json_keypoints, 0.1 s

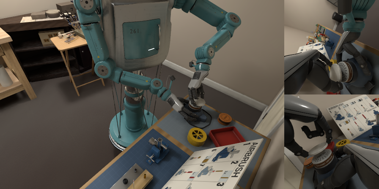R 453 148 33, 33 85 -41, 93 -36 0, 84, tips 16 -2 125, 22 95 126, 5 100 126. L 463 154 108, 42 18 -89, -40 92 0, 37, tips 15 -11 125, 15 -82 125, 6 -45 65. Base. Camera 900 -332 656, -69 30 -66, 38 92 2
{"right": {"points": [413.0, 45.9, 83.1, 404.1, 166.5, 33.4, 501.1, 128.9, 33.6], "thumb": [15.7, -1.6, 124.9], "index": [21.6, 95.0, 126.0], "middle": [4.6, 99.8, 125.5]}, "left": {"points": [412.9, 132.3, 214.8, 451.8, 180.5, 108.1, 474.6, 127.9, 108.1], "thumb": [15.3, -11.1, 124.8], "index": [15.0, -82.3, 125.3], "middle": [6.4, -44.7, 64.7]}, "base": [0.0, 0.0, 0.000]}

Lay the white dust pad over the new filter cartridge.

{"right": {"points": [413.0, 46.3, 82.5, 411.1, 164.1, 32.6, 494.2, 131.8, 32.9], "thumb": [15.3, 29.6, 124.5], "index": [20.2, 75.2, 127.1], "middle": [4.9, 85.8, 125.5]}, "left": {"points": [405.3, 128.1, 210.2, 445.7, 169.8, 103.2, 462.8, 131.5, 102.9], "thumb": [15.6, -17.4, 124.6], "index": [15.7, -76.8, 125.0], "middle": [6.4, -44.7, 64.6]}}
